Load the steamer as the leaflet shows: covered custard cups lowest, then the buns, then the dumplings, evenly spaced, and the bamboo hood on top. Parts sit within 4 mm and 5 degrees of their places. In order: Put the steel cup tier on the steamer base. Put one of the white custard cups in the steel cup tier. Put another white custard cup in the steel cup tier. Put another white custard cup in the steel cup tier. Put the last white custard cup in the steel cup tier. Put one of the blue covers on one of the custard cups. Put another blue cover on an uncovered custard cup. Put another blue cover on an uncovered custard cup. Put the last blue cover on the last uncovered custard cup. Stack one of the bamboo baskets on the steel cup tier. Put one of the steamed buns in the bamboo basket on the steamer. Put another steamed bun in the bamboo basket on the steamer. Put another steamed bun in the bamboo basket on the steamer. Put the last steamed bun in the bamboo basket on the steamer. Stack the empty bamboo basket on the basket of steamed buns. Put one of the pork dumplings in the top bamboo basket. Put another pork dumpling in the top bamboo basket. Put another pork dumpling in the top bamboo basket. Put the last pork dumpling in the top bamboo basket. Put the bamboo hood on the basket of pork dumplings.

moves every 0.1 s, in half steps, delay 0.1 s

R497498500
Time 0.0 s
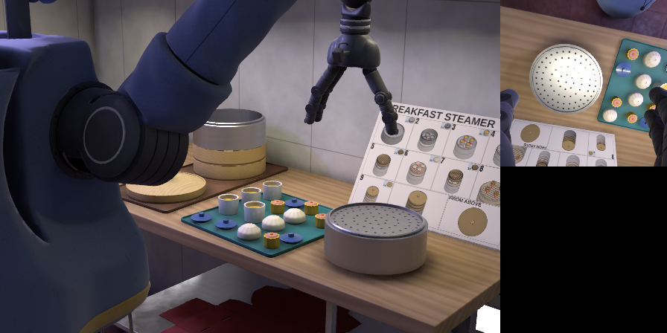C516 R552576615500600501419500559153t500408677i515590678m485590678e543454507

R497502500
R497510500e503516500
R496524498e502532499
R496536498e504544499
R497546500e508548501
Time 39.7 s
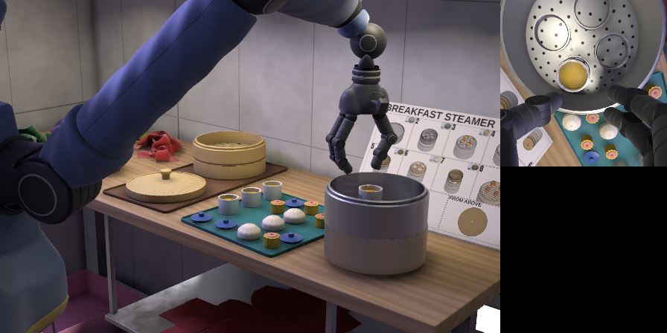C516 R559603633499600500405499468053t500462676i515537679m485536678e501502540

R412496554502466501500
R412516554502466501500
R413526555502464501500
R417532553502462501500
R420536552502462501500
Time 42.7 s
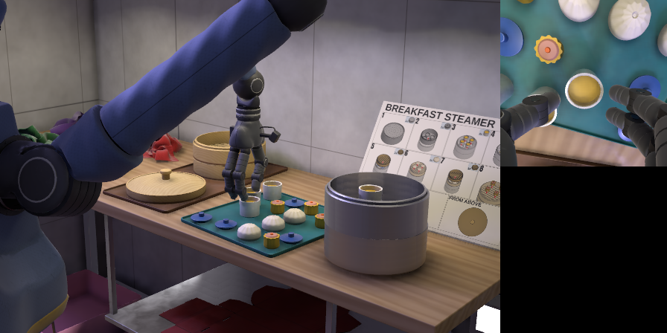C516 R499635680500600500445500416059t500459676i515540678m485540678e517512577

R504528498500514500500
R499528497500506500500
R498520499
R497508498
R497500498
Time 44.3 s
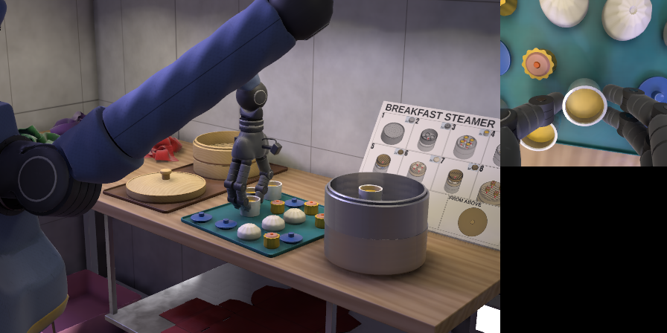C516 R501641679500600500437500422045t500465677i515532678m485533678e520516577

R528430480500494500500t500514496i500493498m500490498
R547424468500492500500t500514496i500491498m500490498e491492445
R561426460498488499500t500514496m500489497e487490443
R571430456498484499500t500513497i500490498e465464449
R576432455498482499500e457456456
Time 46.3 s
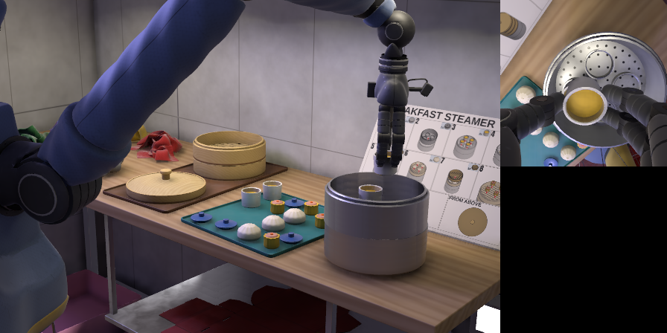C516 R574597624499600501491501400042t500467676i515531678m485532678e496497543

R521502473
R511500486499498497500
R501498494
hold
hold
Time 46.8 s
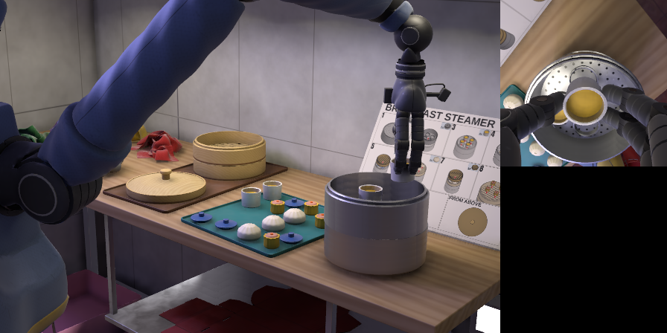C516 R581598616500600501496501400042t500467676i515531678m485532678e496497542

R497502501
R499512502
R499526502
R498536499
R497546498
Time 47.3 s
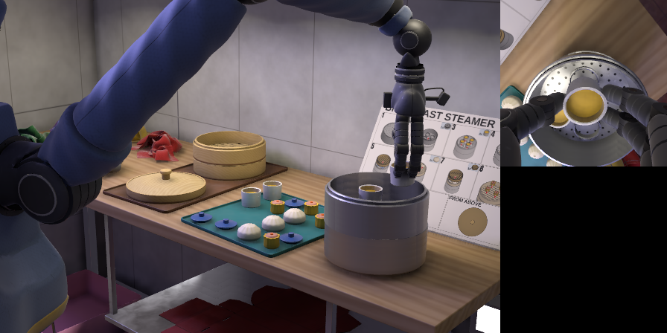C516 R581602616500600500496500400042t500467676i515531678m485532678e498499541

R496550500
R498546499
R498538499
R497526498
R497514498
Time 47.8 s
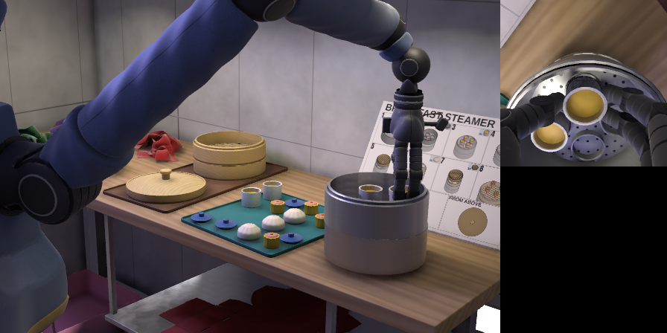C516 R582615616500600500496500400042t500467676i515531678m485532678e503505539

R499506497
R502500497
R502496497
hold
R497496501
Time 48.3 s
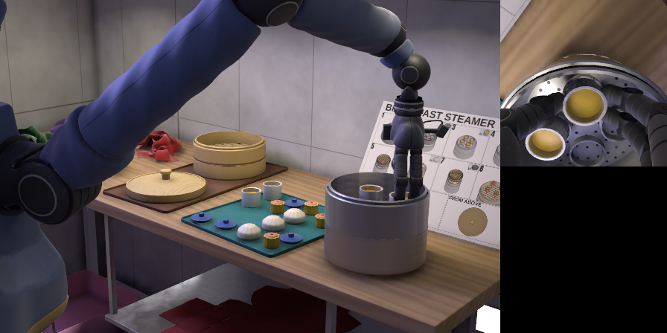C516 R582618616500600500496500400042t500467676i515531678m485532678e504506538

R495496501
hold
hold
hold
Rt500507498i500495498m500495499
R497494498t500499500i500499500m500499500
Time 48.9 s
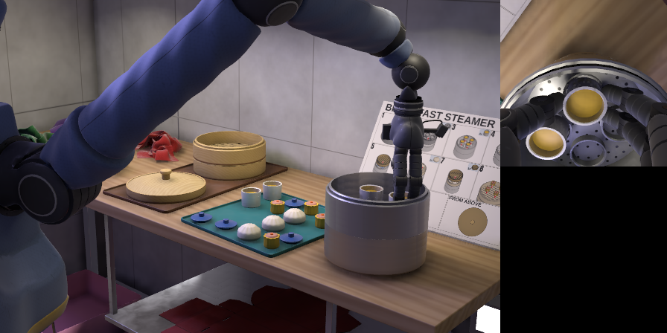C516 R582618616500600500496500400042t500467676i515531678m485532678e504506538

Rt500498500i500502500m500501500
R498492499t500497500i500503500m500503500
R497482501t500497500i500504500m500504500
R491470504m500504500
R476454516i500503500m500502500
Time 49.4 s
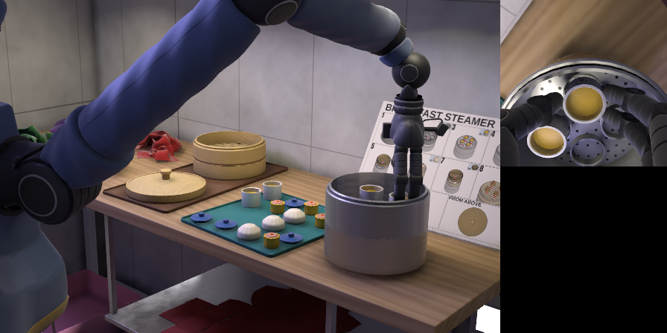C516 R582616616500600500496500400049t500464677i515534678m485535678e503505538

R461442530
R444444548498498499500
R432458560498496499500
R424472569499494502500
R421484569501494503500
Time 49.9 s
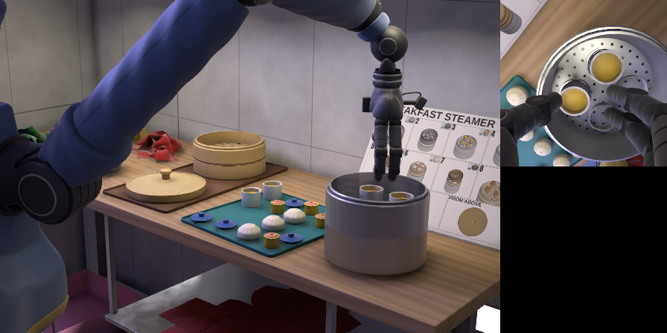C516 R570604626501600500497500400052t500462677i515537678m485537678e497498542

R422494572502494501500
R422502572502492501500
R421510574501492503500
R421518574501492503500
R425526572502492501500e531518535
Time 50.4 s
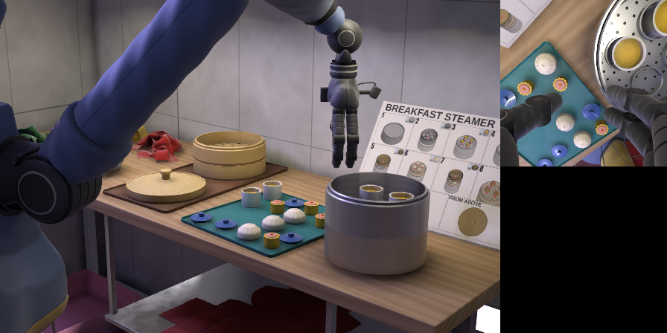C516 R550603647501600499504499400052t500462677i515537678m485537678e497495550

R425530572502492501500e552540531
R426534570502492501500e553540536
R428538569501492503500e537526548
R428540569502490501500
R428542569502490501500
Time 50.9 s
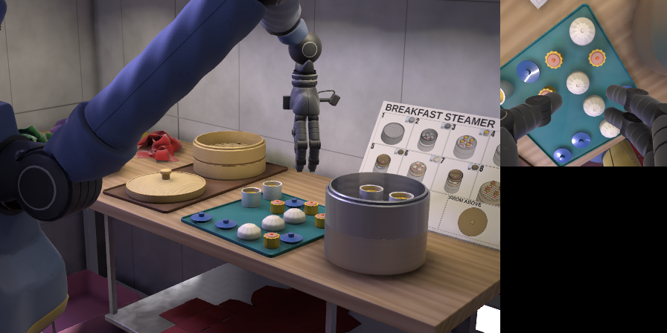C516 R530613666501600499511498401052t500462677i515537678m485537678e505500561

R430544567503492502500e534530560
R432546567503494502500e546544560
R435548566503494502500e534536564
R436544564503494502500e516520570
R441536556502496501500e516522563
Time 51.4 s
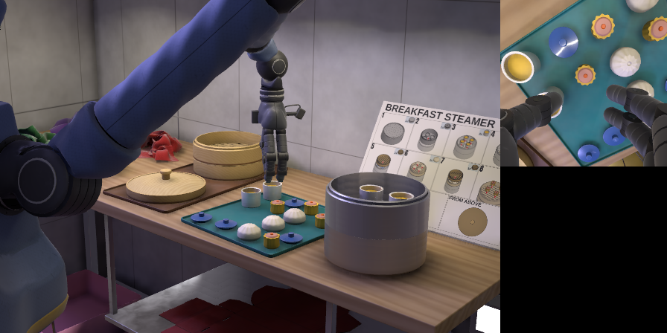C516 R512625685500600499518499402052t500462677i515537678m485537678e511505580

R452530546502496501500e530540548
R467522532e528538531
R480514518
R488504509
hold
